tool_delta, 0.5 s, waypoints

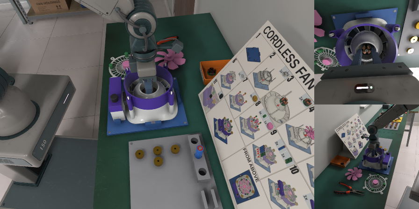R -49 464 440, 0 100 0, 12 0 -99, 29. Camera 542, -4 78 62, 100 5 0

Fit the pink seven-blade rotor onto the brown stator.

R514471442500500500502
